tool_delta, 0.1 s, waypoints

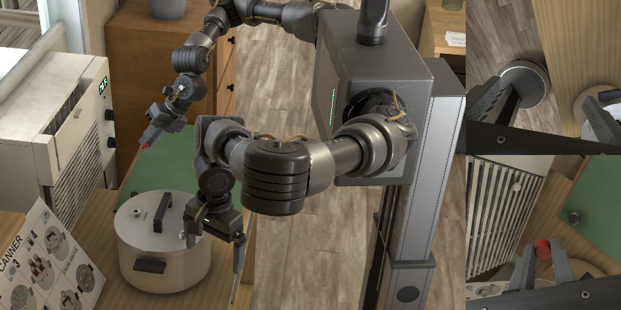R -222 1091 1656, -60 80 -9, 66 55 50, 20. L -19 965 1052, 0 100 0, -80 0 59, 110. Base. Camera 1334, 1 56 83, 100 -2 0

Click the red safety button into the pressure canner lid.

R394429507494485494480 L500500500500500501500 B500500500
